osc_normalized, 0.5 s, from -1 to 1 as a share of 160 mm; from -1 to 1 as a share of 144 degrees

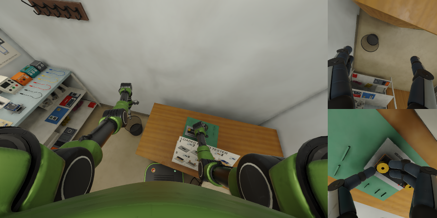R 460 -319 46, 0 0 -100, -45 89 0, 26, tips 0 -22 129, 12 21 131, -12 21 130. L 595 305 205, 0 0 -100, -100 0 0, 126, tips 0 75 145, 12 -74 147, -12 -74 147. Base. Camera 103 2 1062, 52 2 -86, 3 -100 0

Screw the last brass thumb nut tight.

[0.000, -0.001, -0.010, 0.000, 0.000, 0.000, 0.87, 0.000, 0.065, -0.020, 0.000, -0.055, -0.014, 0.000, -0.053, -0.010, 0.000, 0.000, 0.000, 0.000, 0.000, 0.000, -1.00, 0.000, 0.000, 0.000, 0.000, 0.000, 0.000, 0.000, 0.000, 0.000, 0.000, 0.000, 0.000]
